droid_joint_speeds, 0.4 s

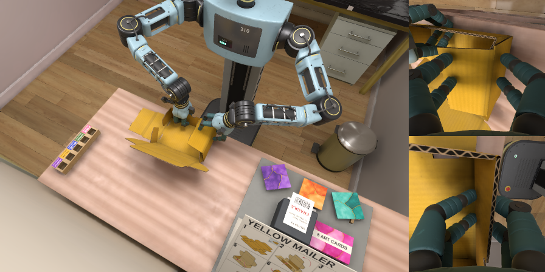R joints 92 31 -102 104 91 -80 -112, 430 -78 19, -4 0 -100, -100 -7 4, 0, tips 19 -6 130, 19 8 131, -19 8 131, -19 -7 130. L joints 62 45 -61 109 89 -75 -28, 457 60 87, 4 -53 -85, -7 84 -53, 59, tips 19 37 131, 19 -38 131, -19 -37 131, -19 37 131. Torso joints 647. Base. Camera 888 258 911, -42 -22 -88, -46 89 0

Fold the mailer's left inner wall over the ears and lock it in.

[0.17, 0.14, 0.07, 0.37, -0.14, -0.04, 0.26, 0.68, 0.000, -0.062, 0.005, 0.000, 0.069, 0.007, 0.000, 0.067, 0.005, 0.000, -0.063, 0.006, 0.00, 0.01, 0.00, 0.01, 0.00, 0.00, 0.01, 0.49, 0.000, 0.000, 0.000, 0.000, 0.003, 0.001, 0.000, -0.003, 0.002, 0.000, 0.000, 0.000, 0.001, 0.000, 0.000, 0.000]
